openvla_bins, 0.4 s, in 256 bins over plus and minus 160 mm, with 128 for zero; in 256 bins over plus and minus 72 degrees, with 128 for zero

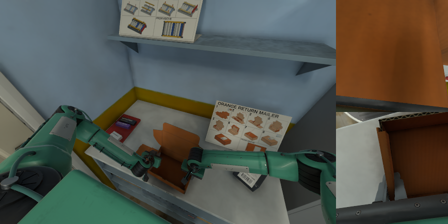R 125 361 704, -1 75 66, -90 -29 32, 10. L -62 265 796, 32 3 95, -91 -28 32, 2. Base. Camera 767, 0 -75 -66

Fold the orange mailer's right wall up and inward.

132 128 126 128 128 128 0 128 128 128 128 128 128 0 128 128 128
